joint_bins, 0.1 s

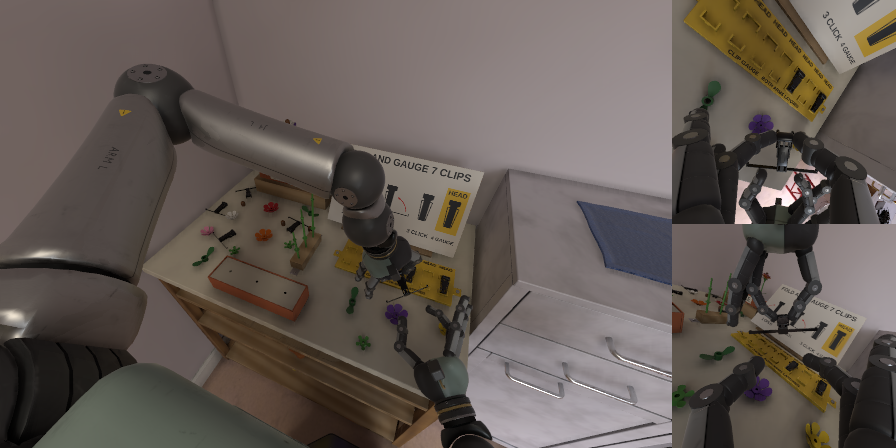R joints 34 44 -111 126 69 -11 82, 432 -26 892, 84 54 2, 46 -75 48, 43, tips 0 -31 145, 23 100 132, 0 29 146, -23 100 132. L joints 107 32 -106 125 -62 -15 -54, 497 40 933, 36 -25 -90, 49 -77 41, 16, tips 0 19 144, 23 -88 141, 0 -15 146, -23 -77 145. Torso joints 686. Base. Head 23 44. Camera 130 30 1417, 66 28 -70, 39 -92 0

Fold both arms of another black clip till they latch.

128 128 128 128 128 128 128 88 128 128 128 128 128 128 128 128 128 128 128 128 126 126 127 127 129 125 128 2 128 126 126 128 128 128 128 131 126 128 128 128 128 128 128 128 128 128
